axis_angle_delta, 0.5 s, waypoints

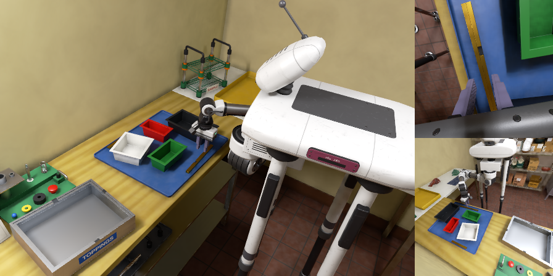R 485 -205 71, 1 0 -100, 100 -9 1, 28. Base. Camera 70 1000 1039, 25 -77 -58, -92 -38 11

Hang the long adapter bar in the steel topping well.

position: 0.0 0.1 -5.3; rotation: -0.08 -0.95 0.30 0.1
